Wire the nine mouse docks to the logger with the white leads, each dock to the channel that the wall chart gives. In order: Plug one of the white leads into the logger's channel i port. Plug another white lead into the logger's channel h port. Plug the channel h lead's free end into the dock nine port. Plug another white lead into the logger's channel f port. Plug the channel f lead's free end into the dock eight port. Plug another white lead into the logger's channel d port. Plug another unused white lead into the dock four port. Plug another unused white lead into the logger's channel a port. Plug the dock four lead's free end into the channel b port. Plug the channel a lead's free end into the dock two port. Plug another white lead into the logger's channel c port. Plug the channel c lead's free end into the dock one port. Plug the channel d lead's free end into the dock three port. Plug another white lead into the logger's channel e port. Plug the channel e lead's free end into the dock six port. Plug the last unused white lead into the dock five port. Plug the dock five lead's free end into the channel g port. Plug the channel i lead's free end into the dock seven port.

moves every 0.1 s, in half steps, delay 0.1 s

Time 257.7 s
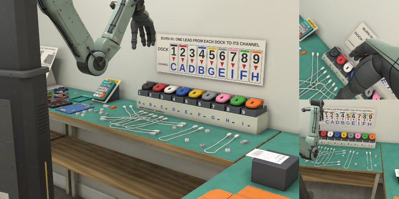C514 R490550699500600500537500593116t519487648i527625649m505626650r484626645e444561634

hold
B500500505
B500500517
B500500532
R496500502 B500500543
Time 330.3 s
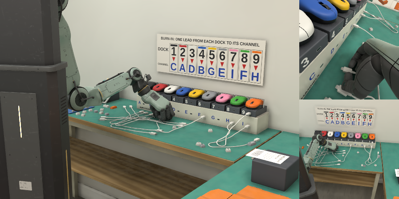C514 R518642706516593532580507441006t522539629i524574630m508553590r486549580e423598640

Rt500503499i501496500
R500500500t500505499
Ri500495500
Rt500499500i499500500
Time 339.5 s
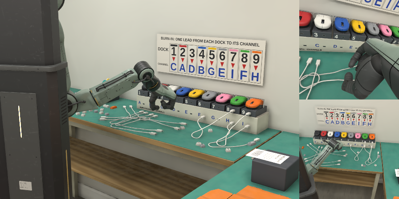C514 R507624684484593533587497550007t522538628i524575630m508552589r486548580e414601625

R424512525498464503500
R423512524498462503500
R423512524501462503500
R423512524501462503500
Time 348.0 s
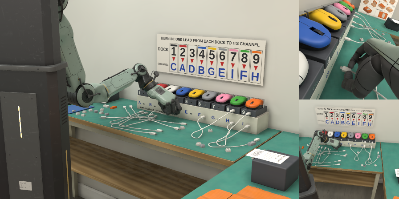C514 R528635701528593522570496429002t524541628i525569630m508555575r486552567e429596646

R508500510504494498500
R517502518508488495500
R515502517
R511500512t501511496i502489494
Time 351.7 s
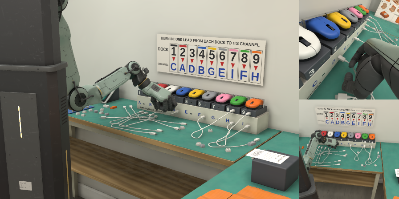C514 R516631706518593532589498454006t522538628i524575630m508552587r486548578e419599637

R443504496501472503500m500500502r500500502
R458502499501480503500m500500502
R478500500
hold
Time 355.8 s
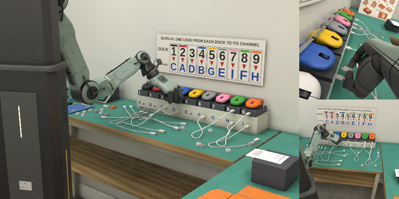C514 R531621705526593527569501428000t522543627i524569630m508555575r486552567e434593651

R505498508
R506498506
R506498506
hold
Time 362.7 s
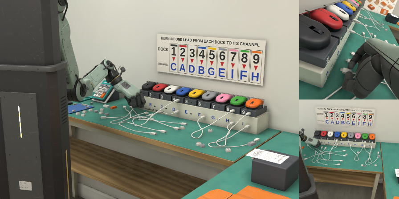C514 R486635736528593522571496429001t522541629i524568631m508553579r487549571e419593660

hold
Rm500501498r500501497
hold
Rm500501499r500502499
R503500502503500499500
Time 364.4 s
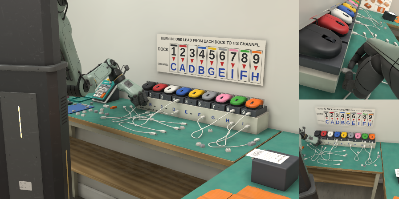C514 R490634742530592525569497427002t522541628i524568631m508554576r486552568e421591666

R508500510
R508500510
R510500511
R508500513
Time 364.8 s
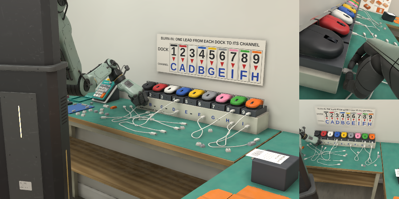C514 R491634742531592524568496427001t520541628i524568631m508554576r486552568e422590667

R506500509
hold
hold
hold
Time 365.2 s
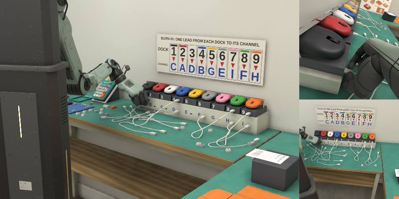C514 R491634743531592524568496427001t519541628i524568631m508554576r486552568e422590668

hold
hold
hold
Rt507520489
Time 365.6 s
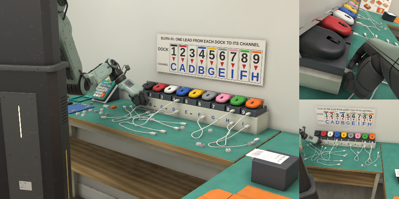C514 R491634743531592524568496427001t519541628i524568631m508554576r486552568e422590668

Rt506518491i504483489
R502500504t502508497i501492496
R501500503t500499500i500499500
R500502500i500501500
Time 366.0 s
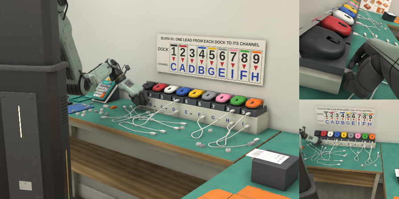C514 R491634743531592525568497427002t519541628i524569631m508554576r486552568e422590668

R498502499
R498502496t500499500i500502500
R498500496t500497500i500503500
R498490496t500495500i499504500
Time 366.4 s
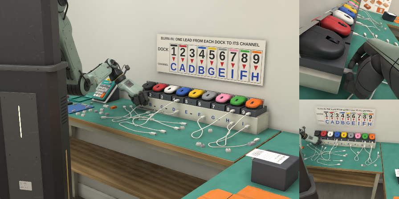C514 R491634742531592524568496427006t519538628i524571631m508554576r486552568e422590667

R498478496
R502478482500496500500t501499500i499503499m500499505r500498505
R507486464497488501500t502502500i500501499m500498509r500499506
R514496445496482502500m500498509r500499506
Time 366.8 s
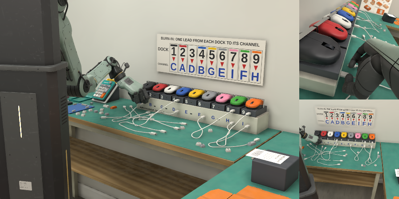C514 R491630738530592525571496430009t520536628i524575631m508553580r487551571e421592663

R517504433496478502500t502502500m500500507r500499506
R516508439497480501500m500500505r500498505
R512508453497486501500r500498505
R506506476497492501500
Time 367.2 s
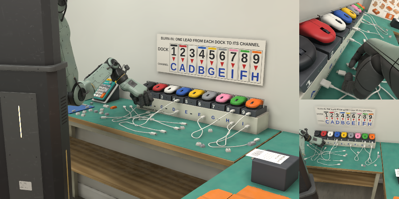C514 R494631726524593527580496441006t522538628i524574630m508552588r487549578e418597649

R503504492m499500501
hold
hold
R510520514501496498500
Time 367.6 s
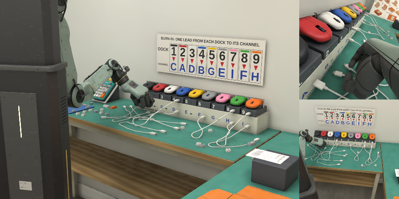C514 R495632725524593526581496442006t522538628i524574630m508552589r487548580e418597648

R520542525501492498500
R519548519500492500500
R510540511
R503522502
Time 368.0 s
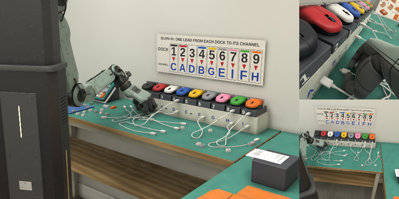C514 R498641729523593527584495446006t522538628i524574630m508552589r487548580e419597649

R500506500
hold
hold
hold
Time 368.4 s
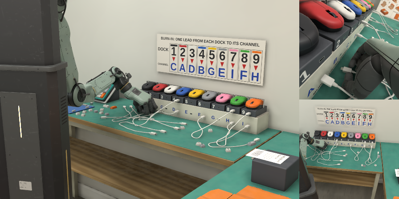C514 R498641729524593528584495446006t522538628i524575630m507552589r487548580e419597649

Ri500500501
Rt500502501i500497501
Rt500504500i500495500
hold
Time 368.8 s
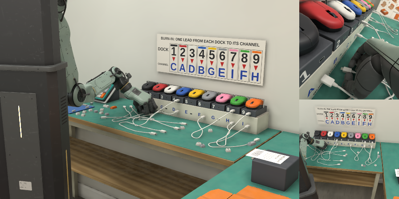C514 R498641729524593528584495446004t522540629i524573631m507552589r487548580e419597649

Rt500504500i500494500
Rt500500499i500499499
Rt501504498i501495497m500501498r500500498
Rt502508495i502491494m501500496r500500496
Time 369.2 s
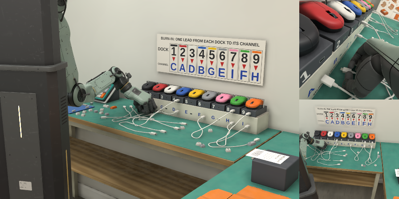C514 R498641729524593528584495446001t522541628i524571630m507552589r487548579e419597649

Rt502510495i502490495
Rt501510495i502490495m500500496r500500496
Rm500500496r500500497
Rm500500496r500500497
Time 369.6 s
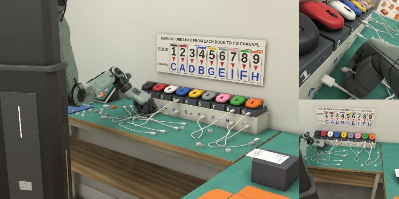C514 R498641729524593528584495446000t522542628i525570630m508552583r487548574e419597649

R501504498m500500496r500501497
R501500498
R499492497m500500496r500501497
R503482495502504501500t501509496i501491496r500501497
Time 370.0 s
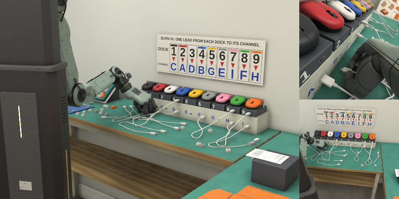C514 R498641729523593528584495446000t522542628i525570630m508552579r487550571e419597649

R511470486502512501500t501505498i501494498m500501497r500501497
R520464477500520500500t501504499i501495499r500501498
R528462468500530500500i501495498m500502498r500502498
R533468464500536500500t501506498i501494497m500501499
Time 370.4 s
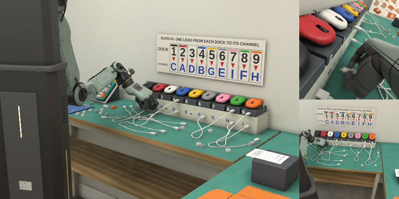C514 R502633724527593525575496434001t522542628i525570631m508554576r487551568e422596652

R534484462499536502500t501507497i501493496
R534506462497536501500t501508496i501492496
R533526460498536499500t501510495i501491495
R530534465500532500500t501508496i501492496
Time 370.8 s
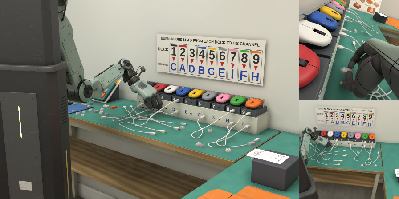C514 R510634715533593517554496416001t522542628i525570631m508554575r487552567e427594656

R524530470499528502500t501510495i501491495
R516522482498518499500t502511495i502490494
R508520491498508499500t501512495i502488494
R501514498t501509496i502491495
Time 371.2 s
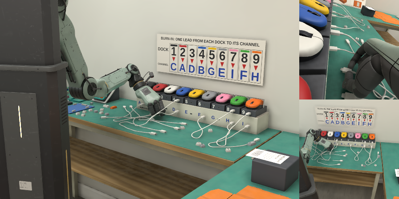C514 R514640710534593511541495409001t522542628i524570631m508554575r486552567e430592658

R499508502t501505498i501494497
R499506502
hold
Rt501506498
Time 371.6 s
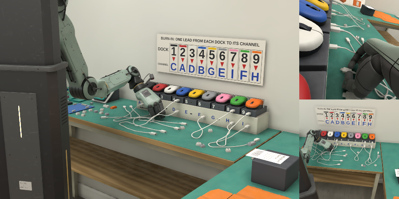C514 R514641710534593511541495409001t522542629i524570631m508554575r486552567e430592659

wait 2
Rt501505498m500500501r500499501
Rt500502499i500498499m500499505r500498505
Rt500498500i500503500m500498509r500497510
Rt500497500i500505500m500497511r500499509
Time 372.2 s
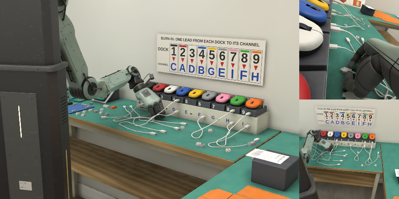C514 R514641710534593511542495409002t522541629i524570631m508553580r487550572e430592659

Rt500497500m500499509r500499507
Ri499503500m500501506r500499504
Ri499501500
hold
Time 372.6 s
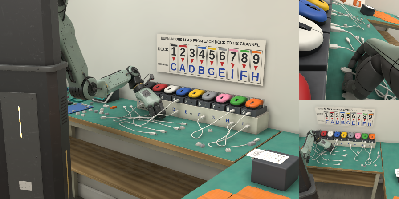C514 R514641710534593511542495409006t522539629i524575631m508552589r487549579e430592659

hold
Ri500499499
R500496500
R500490500
R492482502502498501500
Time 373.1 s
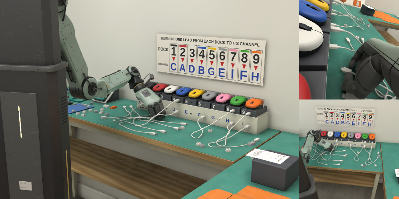C514 R514641710534593511542495409007t522538629i524574630m508553590r487548579e430592659

R476478508502494501500
R457476515502490501500
R442474520503486502500
R440476523506486502500
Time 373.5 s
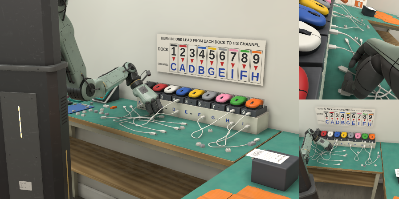C514 R507636713533593514547497412007t522538629i524574630m508553590r487548579e426594656

R452482519503488502500
R468488513502492501500
hold
hold
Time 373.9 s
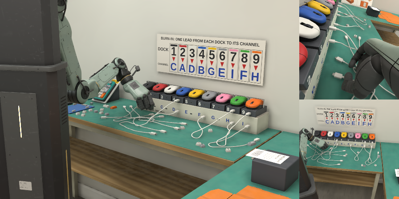C514 R498632717531593519553500415007t522538629i524574630m508553590r487548579e422595654

hold
R514520511
R526542522
R523548520
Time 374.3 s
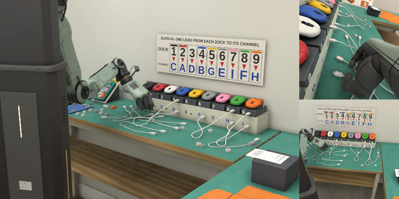C514 R500635718531593519553500415007t522538629i524574630m508553590r487548579e424594656

R512540510502498501500
R503522502
R499506497500500500500
hold
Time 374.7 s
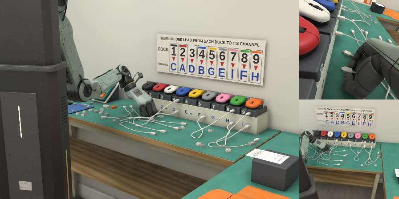C514 R502642720530593520554500416007t522538629i524574630m508553590r487548579e425594657

hold
Rt500501500i500499500
Rt500504500i500496500
R502500501
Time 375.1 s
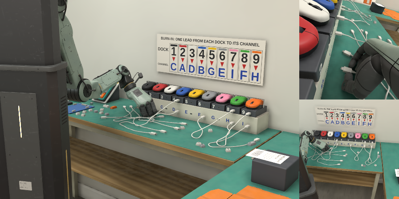C514 R502642720530593519554500416005t522539628i524573630m508553590r487548579e425594657

Ri501496500
Rt500498500i500499500
Rt501506497i501493497m500500498r500500498
Rt502514493i503486492m500499496r500500496
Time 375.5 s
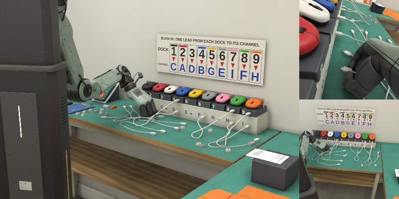C514 R502642720530593519554500416003t522540629i524571631m508553590r487548579e425594657

Rt503520489i504482489
Rm500500496r500500496
R500498500t502520490i503481489m500500496r500500497
Rm500500496r500500497
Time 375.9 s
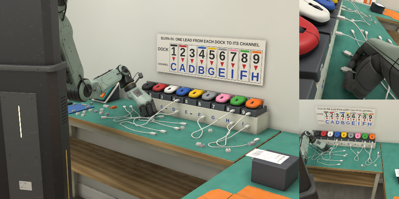C514 R502642720530593519554500416000t523542628i524570630m508552584r487548574e425594657

Rm500500496r500501497
R500498500i504481488m500500496r500501497
R500490500
R499482502500498500500t503519489m500500496r500501497
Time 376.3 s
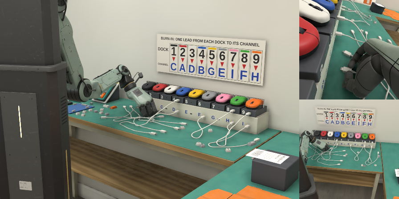C514 R502641720530593519554500416000t522543628i524570631m508552580r487549571e425594657

R497476505498494499500
R495476508497488498500
R491480513497480498500m500502499r500502499
R491488518497476498500
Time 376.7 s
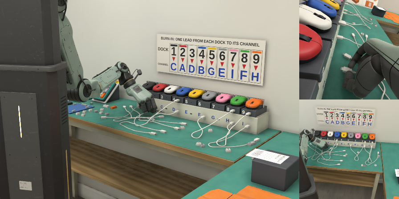C514 R501636722530593520559498420000t522542628i524570631m508552577r487550568e423594656

R492492516497480498500
R495494511497486498500
R497496505499492497500
hold
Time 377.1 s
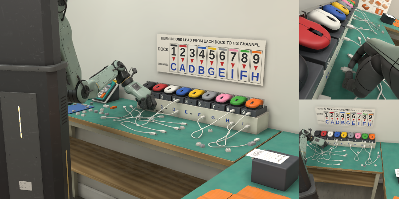C514 R500635725528593521570495428001t522542628i524570631m508554576r487552568e422595655

hold
hold
R510500511503498499500
R517498521508498498500
